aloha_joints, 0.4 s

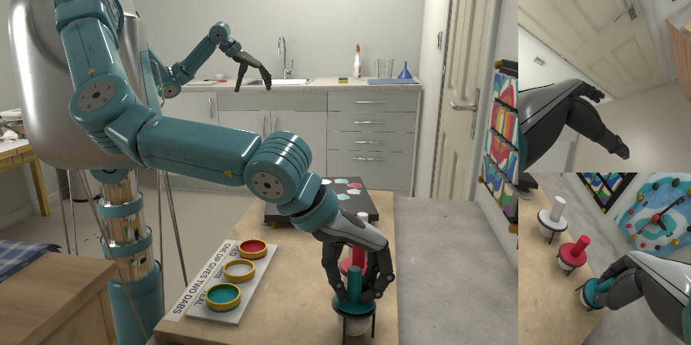R joints 16 55 7 51 72 -52 -38, 425 -660 91, 0 -1 -100, 100 -9 0, 15, tips 15 31 124, 21 61 125, 4 60 125. L joints 23 43 -2 123 40 -97 23, 454 337 269, 0 0 -100, -100 0 0, 96, tips 15 12 123, 21 -106 124, 4 -106 125. Torso joints 396. Base. Camera 223 -1107 432, 16 94 -32, 98 -18 -4
[0.409, 0.751, -0.031, 2.150, 0.702, -1.686, 0.406, 1.00, 0.015, 0.012, 0.123, 0.021, -0.106, 0.124, 0.004, -0.106, 0.125, 0.278, 0.961, 0.124, 0.897, 1.263, -0.916, -0.667, 0.15, 0.015, 0.031, 0.124, 0.021, 0.061, 0.125, 0.004, 0.060, 0.125, 0.396, 0.000, 0.000, 0.000]

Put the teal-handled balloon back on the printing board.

[0.409, 0.751, -0.031, 2.149, 0.702, -1.686, 0.406, 1.00, 0.015, 0.012, 0.123, 0.021, -0.106, 0.124, 0.004, -0.106, 0.125, 0.277, 0.965, 0.124, 0.903, 1.262, -0.921, -0.660, 0.20, 0.014, 0.028, 0.124, 0.021, 0.063, 0.125, 0.004, 0.063, 0.125, 0.396, 0.000, 0.000, 0.000]
